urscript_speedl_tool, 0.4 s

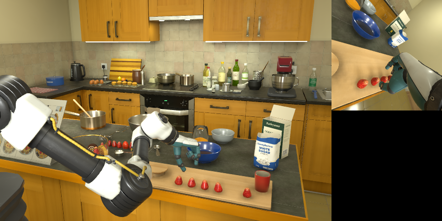R 84 463 971, 23 97 -6, 81 -16 56, 27, tips 15 18 124, 15 76 126, 6 44 74, -10 40 66, -21 39 59. Base. Camera 557, 0 25 97, 100 1 0

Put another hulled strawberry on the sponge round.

speedl(in_tool([0.001, -0.023, 0.120, 0.00, 0.00, 0.00]), a=5)
rq_move(181)
set_thumb([0.000, 0.000, 0.000])
set_index([0.000, 0.000, 0.000])
set_middle([0.000, 0.000, 0.000])
set_ring([0.000, 0.000, 0.000])
set_little([0.000, 0.000, 0.000])
set_base([0.000, 0.000, 0.000])
